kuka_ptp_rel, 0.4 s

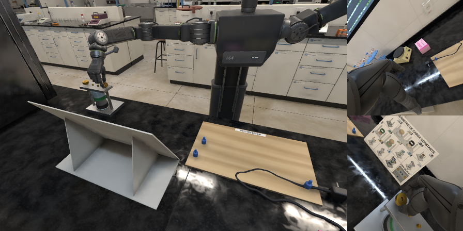R joints 95 118 -91 87 108 -63 -33, 289 -655 1063, 0 3 -100, 100 -3 0, 13, tips 7 21 105, 18 56 106, 6 38 59, -8 34 52, -18 34 47. L joints -5 118 28 121 100 -65 46, 444 290 1239, 0 0 -100, -100 0 0, 81, tips 13 10 103, 18 -89 104, 3 -90 105, -11 -90 102, -24 -88 86. Torso joints 772. Base. Camera 993 -233 1424, -79 -11 -60, -11 99 -5

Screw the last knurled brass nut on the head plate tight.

R: PTP_REL {A1 -0.01, A2 0.00, A3 0.02, A4 0.04, A5 -0.03, A6 0.01, A7 0.05}
R: GRIP(0.0)
R: SET_thumb({thumb_x -0.1, thumb_y -13.3, thumb_z 2.3})
R: SET_index({index_x -3.2, index_y 13.0, index_z 2.7})
